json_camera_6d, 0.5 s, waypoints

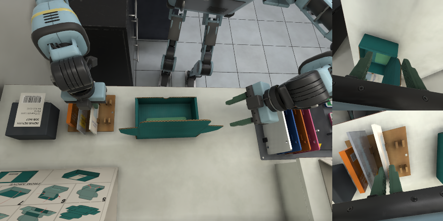R -239 -18 658, -11 32 94, 99 0 12, 8. L 209 8 634, -59 28 76, 11 96 -27, 60. Base. Camera 724, 10 -32 -94
{"right": {"position": [-0.239, -0.018, 0.658], "rotation": [-0.039, -0.947, 0.320, 0.993, 0.000, 0.120], "gripper": 0.008}, "left": {"position": [0.209, 0.008, 0.634], "rotation": [0.801, 0.076, 0.594, 0.109, 0.957, -0.269], "gripper": 0.060}, "base": [0.000, 0.000, 0.000]}

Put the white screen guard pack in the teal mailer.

{"right": {"position": [-0.239, -0.018, 0.658], "rotation": [-0.039, -0.947, 0.319, 0.993, -0.001, 0.119], "gripper": 0.001}, "left": {"position": [0.209, 0.008, 0.634], "rotation": [0.801, 0.076, 0.594, 0.109, 0.957, -0.269], "gripper": 0.060}, "base": [0.000, 0.000, 0.000]}
